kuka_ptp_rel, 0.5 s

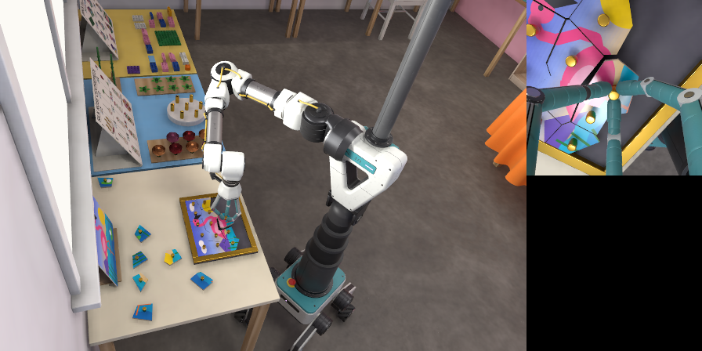R joints 81 85 -98 130 -104 76 71, 306 -316 51, -1 0 -100, -91 42 1, 7, tips 0 -10 199, 8 4 199, -10 6 200. Torso joints 331. Base. Camera 1061 312 1328, -58 -39 -72, -67 72 16

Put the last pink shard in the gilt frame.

PTP_REL {A1 -0.30, A2 -0.26, A3 -0.05, A4 0.11, A5 -0.74, A6 -0.19, A7 0.59}
GRIP(0.0)
SET_middle({middle_x 0.3, middle_y -1.4, middle_z -0.8})
